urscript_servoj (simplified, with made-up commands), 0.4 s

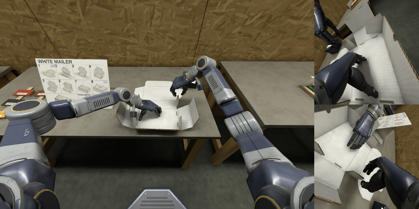R joints 18 67 -43 48 68 -84 -74, 644 -134 97, 20 -10 -97, 8 99 -9, 26, tips 15 26 124, 23 67 126, 6 67 126, -10 40 66, -21 39 59. L joints 31 78 -103 74 108 -42 -42, 530 43 13, 1 -2 -100, -29 96 -2, 96, tips 16 16 122, 21 -103 125, 3 -111 123, -13 -107 121, -28 -103 103. Torso joints 531. Base. Head 0 48. Camera 108 0 591, 67 0 -74, 0 -100 0
right: servoj([0.3138, 1.1756, -0.7516, 0.8456, 1.1785, -1.4648, -1.2950])
right: rq_move(187)
right: set_thumb([0.015, 0.026, 0.124])
right: set_index([0.023, 0.067, 0.126])
right: set_middle([0.006, 0.067, 0.126])
right: set_ring([-0.010, 0.040, 0.066])
right: set_little([-0.021, 0.039, 0.059])
left: servoj([0.5493, 1.3684, -1.8051, 1.2989, 1.8767, -0.7319, -0.7308])
left: rq_move(0)
left: set_thumb([0.016, 0.016, 0.122])
left: set_index([0.021, -0.103, 0.125])
left: set_middle([0.003, -0.111, 0.123])
left: set_ring([-0.013, -0.107, 0.121])
left: set_little([-0.028, -0.103, 0.103])
set_torso([0.531])
set_base([0.000, 0.000, 0.0000])
set_head([0.0003, 0.8362])

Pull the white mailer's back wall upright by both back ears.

right: servoj([0.2931, 1.1563, -0.7472, 0.7740, 1.1793, -1.4361, -1.3407])
right: rq_move(223)
right: set_thumb([0.015, 0.033, 0.124])
right: set_index([0.023, 0.058, 0.126])
right: set_middle([0.006, 0.059, 0.125])
left: servoj([0.5364, 1.3465, -1.8197, 1.2694, 1.8731, -0.7410, -0.7481])
left: rq_move(9)
left: set_thumb([0.015, 0.006, 0.125])
left: set_middle([0.004, -0.105, 0.126])
left: set_little([-0.028, -0.104, 0.102])
set_torso([0.530])
set_base([0.000, 0.000, 0.0005])
